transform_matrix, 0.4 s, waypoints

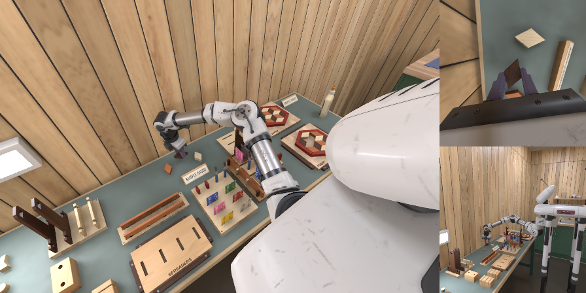R 871 22 63, 5 -17 -98, -96 -28 0, 33. Base. Camera 185 235 809, 58 -38 -72, -57 -82 -4
matrix: 0.275 -0.960 0.055 0.871 -0.945 -0.280 -0.170 0.022 0.179 -0.005 -0.984 0.063; gripper: 0.033
base: 0.000 0.000 0.000

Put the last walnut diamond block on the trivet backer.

matrix: 0.358 -0.931 0.069 0.877 -0.916 -0.365 -0.166 -0.020 0.179 -0.004 -0.984 0.130; gripper: 0.023
